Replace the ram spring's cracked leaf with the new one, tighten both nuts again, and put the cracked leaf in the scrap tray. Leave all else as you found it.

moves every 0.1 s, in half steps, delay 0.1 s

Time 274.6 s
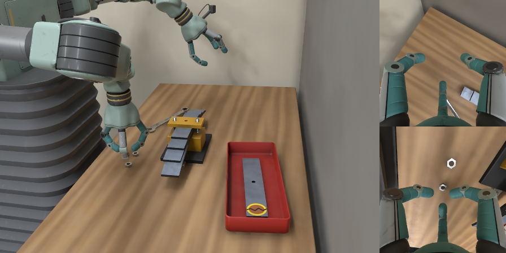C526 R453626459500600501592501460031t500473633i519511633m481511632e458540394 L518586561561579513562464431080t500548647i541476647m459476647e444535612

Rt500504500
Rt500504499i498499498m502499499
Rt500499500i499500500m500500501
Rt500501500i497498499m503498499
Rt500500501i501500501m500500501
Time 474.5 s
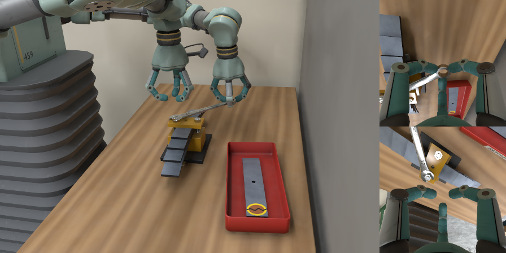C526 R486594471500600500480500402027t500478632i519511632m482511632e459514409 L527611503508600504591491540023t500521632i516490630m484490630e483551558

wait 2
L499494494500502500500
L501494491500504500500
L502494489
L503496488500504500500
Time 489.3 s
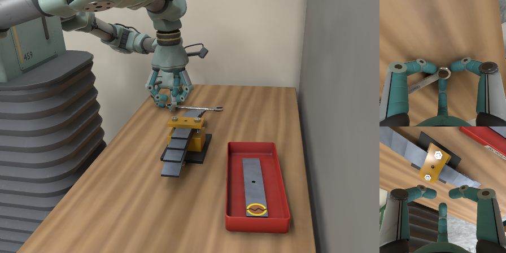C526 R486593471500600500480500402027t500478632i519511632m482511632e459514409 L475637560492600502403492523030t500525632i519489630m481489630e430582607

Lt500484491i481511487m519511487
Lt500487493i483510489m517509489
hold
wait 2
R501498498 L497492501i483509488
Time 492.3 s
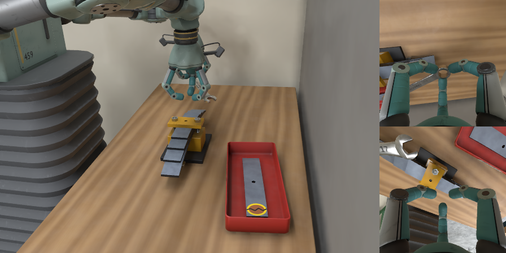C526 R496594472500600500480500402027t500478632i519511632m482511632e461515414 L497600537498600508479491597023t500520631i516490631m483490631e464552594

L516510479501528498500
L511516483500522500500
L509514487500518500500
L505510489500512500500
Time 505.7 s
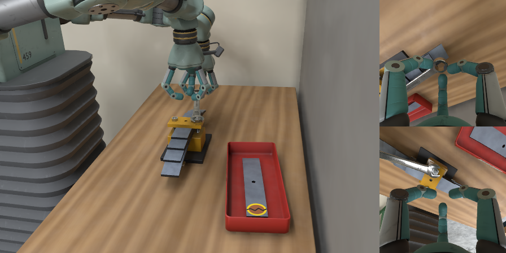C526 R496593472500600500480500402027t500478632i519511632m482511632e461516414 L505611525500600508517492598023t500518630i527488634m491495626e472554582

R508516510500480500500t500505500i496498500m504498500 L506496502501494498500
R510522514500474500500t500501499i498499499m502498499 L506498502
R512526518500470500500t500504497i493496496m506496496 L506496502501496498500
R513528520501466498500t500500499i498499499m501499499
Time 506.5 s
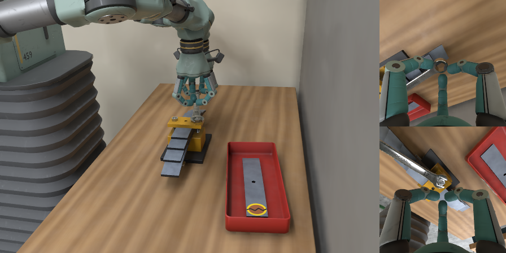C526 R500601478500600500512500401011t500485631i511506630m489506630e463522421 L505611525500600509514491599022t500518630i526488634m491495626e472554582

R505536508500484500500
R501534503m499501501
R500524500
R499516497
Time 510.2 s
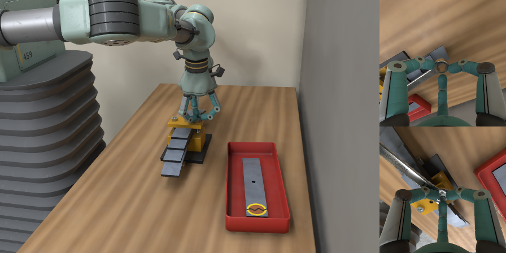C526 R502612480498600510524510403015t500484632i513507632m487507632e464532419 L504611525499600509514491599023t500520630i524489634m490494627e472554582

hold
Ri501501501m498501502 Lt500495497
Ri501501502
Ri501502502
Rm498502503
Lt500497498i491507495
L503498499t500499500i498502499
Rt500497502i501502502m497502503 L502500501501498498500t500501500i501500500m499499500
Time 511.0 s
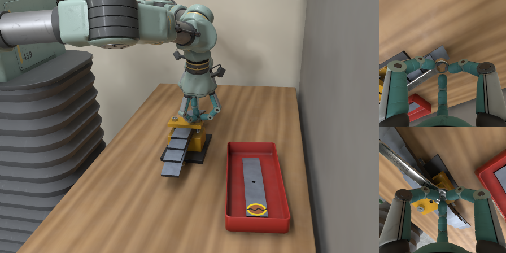C526 R502612480497599512524512404015t500484633i513507632m487507632e464533418 L504611525499600509514491599022t500520630i524490634m490494627e472554582

Ri501502503 L500500500t500503500i502499500m498499500
Rm497503504 L497502501500496500500t500505500i502498499m496498500
Ri502503503 L493502500500496500500t500506500i502498499m493496501
Rm497503504 L490504501500494500500t500505501i500497498m490494503
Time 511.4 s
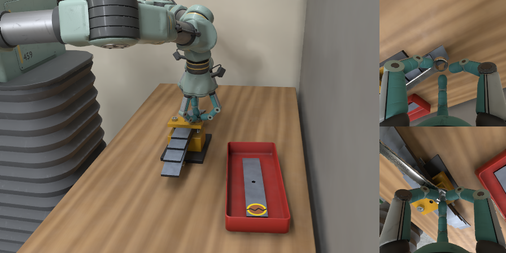C526 R502612480497599512524512404015t500483633i513507632m487507632e464532418 L504611525499600509513491599028t500522630i528488635m489493627e472554582

Rt500501499 L488504500500494500500t500503502i498498499m491495505
Rt500502498 L489504498i496499499m493496504
Lt500501501m496498503
Rm496503505 Lm497499501
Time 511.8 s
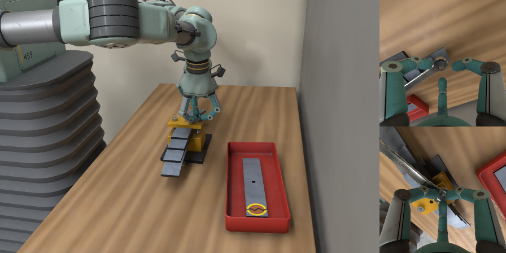C526 R502612480497599512524512404016t500482634i513508632m487508632e464532418 L503612525499600509510491599039t500527632i527485633m479487631e472556582

Rt500501500i503503503
Rt500501500
Rm495503505
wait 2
L494498501501494498500
L489498502501488498500
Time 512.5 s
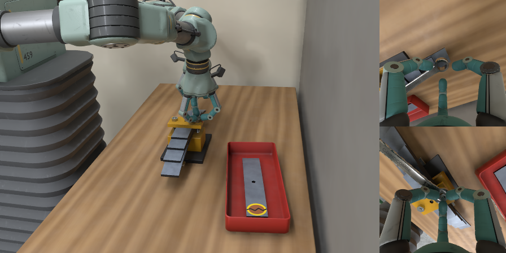C526 R502612480497599512524512404015t500484633i513508632m487508632e464532418 L502613525499600509510491599041t500528632i525486633m476486632e472556582

Ri503504503m494503506 L483498503499482497500
L482500502499480497500
L486506500499484497500
Rm493503506 L491512499500490500500
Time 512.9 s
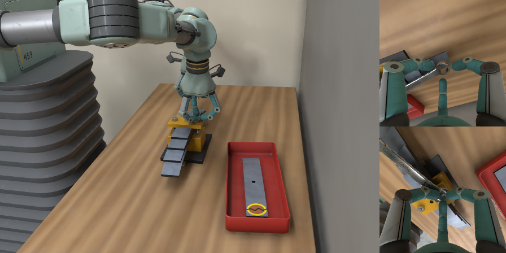C526 R502612480497599512524512404015t500484633i514508633m487508632e464532418 L500613526500600509499491600041t500528632i525486633m476486632e470557584

L496512499
L498508499
hold
Ri504503503m493503506
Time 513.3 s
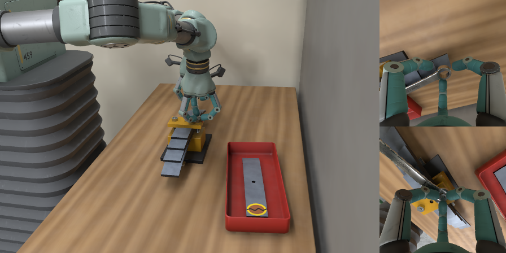C526 R502612480497599512524512404015t500484633i514509633m487508632e464532418 L500615526499600509496491600041t500528632i525486633m476486632e470558584

hold
Ri504502503m492503506
hold
R497508498 Lt500495500i496502499m503502500
Lt500488500i489506499m510505500
Rm492504506 L498498499t500496498i494503497m505503498
Ri503502502 Lt500502500i498501500m502501500
Rm492504506 Li497502501
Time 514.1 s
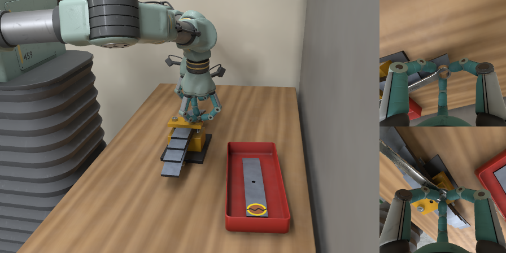C526 R502612480497599512524512404016t500484633i514509633m486508632e464532418 L500615526499600509496491600027t500522633i518489632m482489632e470558584

R495508497i503501502 Lt500495498i493504497m508505496
Lt500488494i485509490m516509490
Lt500484491i482511485m520512485
Lt500490494i487508490m514508490
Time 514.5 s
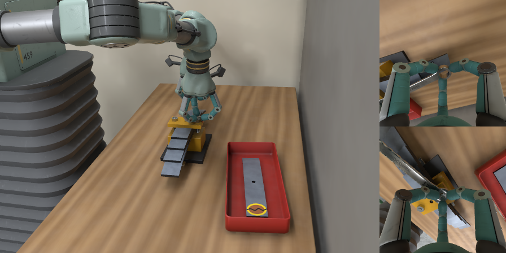C526 R502612480497599512524512404016t500484633i514509633m487508632e464532418 L500615526499600509496491600023t500522631i515491631m484490631e470559584

Ri503501502m491505507 Lt500490494m514508490
Lt500488493i486509489m516509488
Lt500487493i484510488m518510487
Lm517510487
Lt500488493i485510489m517510488
Rt500496500i506503502m487507506
R495502497t500494500i508504502m485509506
R495492497t500495500i508504501m484509506 Lt500489493i486509489m516509488
R495480497i507504501m488507504
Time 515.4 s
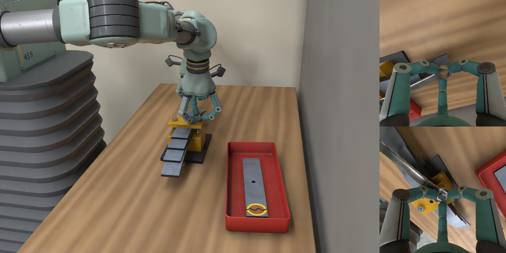C526 R502612480497599512524512404025t500480633i518510633m482510634e464532418 L500615526499600509496491600022t500521631i514491631m484491631e470559584

R493470496500502500500i501501499
R486458493498508499500i497499499m503499498 L497494498
R474454488496516499500m508496496
R463456483493526500500m508495496 L497490498i487509490m515509489
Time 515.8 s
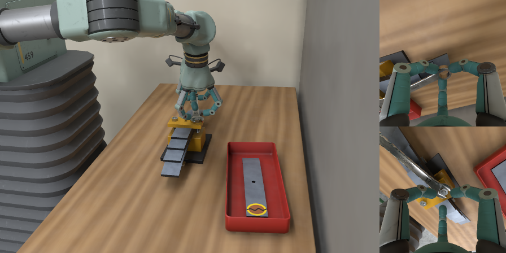C526 R501607479497599511521511403034t500478633i521512633m474515636e464529417 L500615526499600509496491600022t500521631i514491631m484491631e470559584

R455460478492532502500 L496490499
R451462473490538501500m503498499 L495488504
R449464472490538501500 L493490510
R451468476490536501500 L492492516
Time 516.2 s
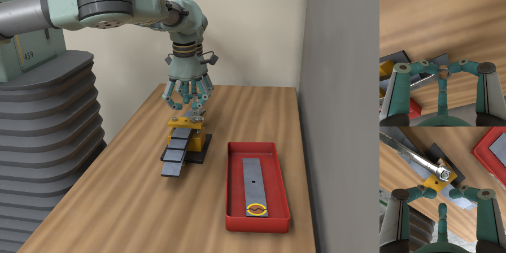C526 R494600475499600506501506400028t500478633i519511633m481511633e462522413 L499614527499600509496491600022t500521631i514491631m484491631e470558584

R458472480491530499500 L491492518
R467476485493524500500 L491492521
R473482487496518499500 L491488518
R484488492 L493484514
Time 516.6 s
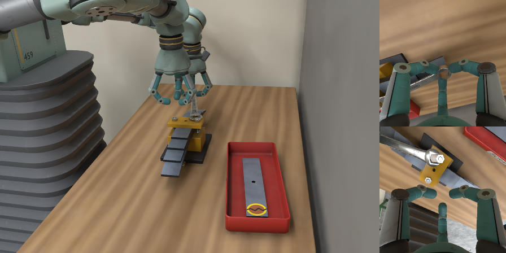C526 R487596472500600501483501401027t500479633i519511633m481510633e460516410 L498613530499600509496491600022t500521631i514491631m484490631e468557587

L493476510
R497496498500502500500 L496470507
R497498498 L497464505
L498462503
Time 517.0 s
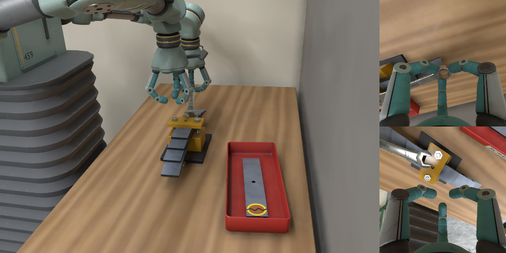C526 R486595471500600501480501402027t500479633i519511633m481510633e460514409 L498610532499600509496491600022t500521631i515492631m485490631e467555589

L496462502
L496468499
L496474499
Li486508490m515511489
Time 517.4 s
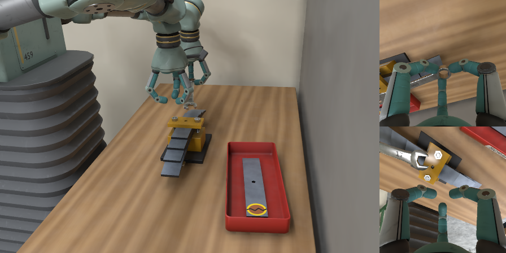C526 R486595471500600501480501402027t500479633i519511633m481510633e460514409 L497604533499600509496491600022t500521631i515492631m485490631e467551590

hold
hold
L494498501498502499500
L491498503498506499500
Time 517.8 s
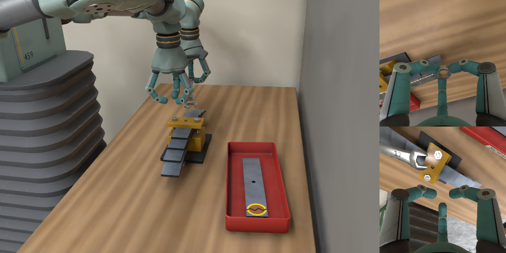C526 R486595471500600501480501402027t500479633i519511633m481510633e460514409 L497603533499600509496491600022t500521631i515491631m484490631e467551590

L484500506498510499500
L480502509498514499500
L480504509498516499500
L482502510498514499500
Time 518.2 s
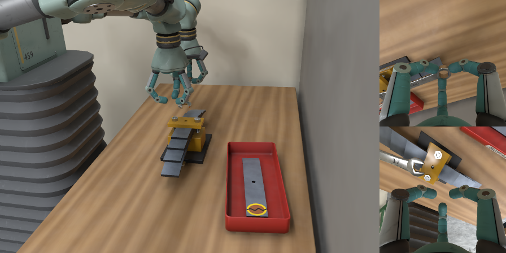C526 R486595471500600501480501402027t500479633i519511633m481510633e460514409 L495604534500600508503492600022t500521631i515491631m484490631e466551592

L487500506500510500500
L489498502500506500500
L493498500
hold
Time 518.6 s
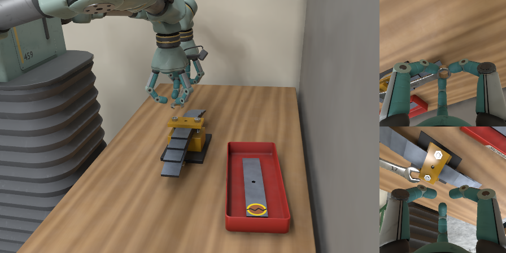C526 R486595471500600501480501402027t500479633i519511633m481510633e460514409 L493604535501600508509492599022t500521631i515491631m484490631e464551594

Lt500490495i486507490m514512488
hold
hold
L497504498500502500500
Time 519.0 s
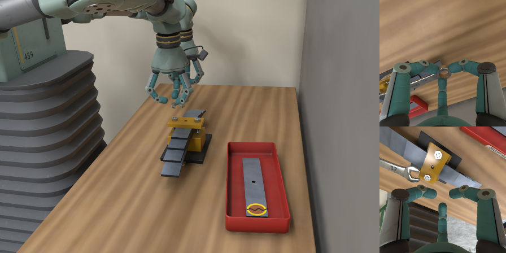C526 R486595471500600501480501402027t500479633i519511633m481510633e460514409 L493605536501600508509492599022t500521631i514491631m484490631e464551594

L497512498
L497522498500504500500
L498528499
L498530499
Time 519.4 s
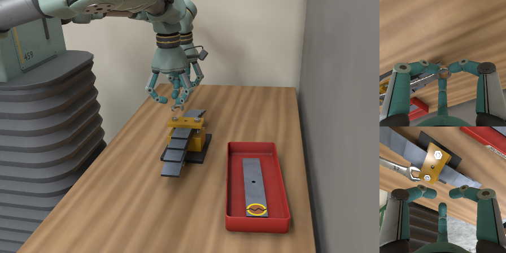C526 R486595471500600501480501402027t500479633i519511633m481510633e460514409 L493608535501600509510491599022t500521631i514491631m484490631e464552594

L497528498
L497522498
L497512498
hold
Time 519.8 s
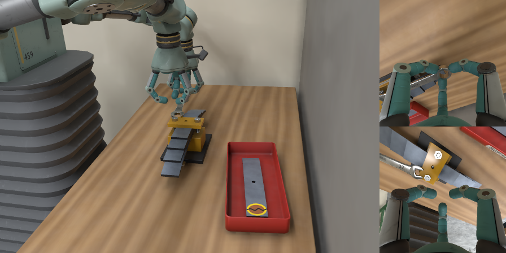C526 R486595471500600501480501402027t500479633i519511633m481510633e460514409 L493613535501600509511491599022t500521631i514491631m484491631e463555594

hold
L498498499i488507491
hold
hold
L497496498m514510488
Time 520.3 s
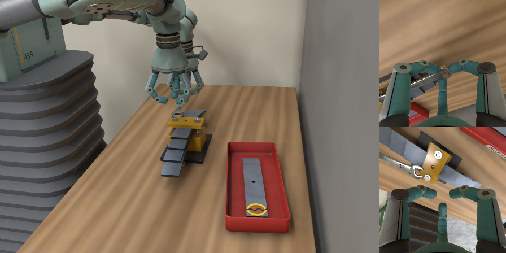C526 R486595471500600501480501402027t500479633i519511633m481510633e460514409 L493614536501600509511491599022t500521631i514491631m484491631e463556594

L492496497
L488496497
L484496495
L484496495
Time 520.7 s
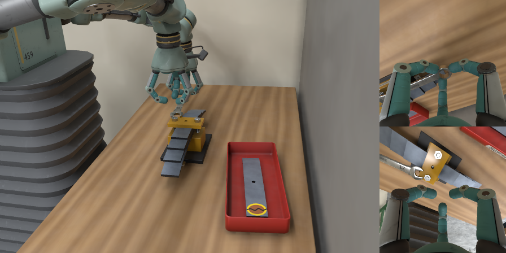C526 R486595471500600501480501402027t500479633i519511633m481510633e460514409 L492614535501600509511491599022t500521631i514492631m484491631e463556594

L484496495500498500500
L489498495
L493498496
L496498495
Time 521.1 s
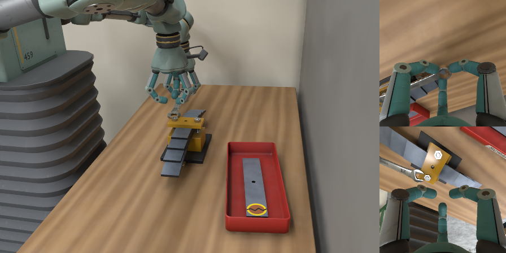C526 R486595471500600501480501402027t500479633i519511633m481510633e460514409 L490614535501600509510491599022t500521631i514492631m484491631e463556594

hold
L499498494
L498498492
L498496492
